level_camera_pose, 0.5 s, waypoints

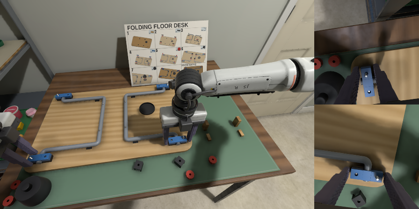R 75 491 273, 0 100 0, 99 0 15, 77. L -427 490 202, 0 100 0, -15 0 99, 31. Base. Camera 539, 0 74 67, 100 0 0
R519623318500600500599500515077 L393623301500600500485500599031 B500500500

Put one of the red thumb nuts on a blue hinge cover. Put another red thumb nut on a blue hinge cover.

R519617318500600500599500515076 L393613299499600501480499598037
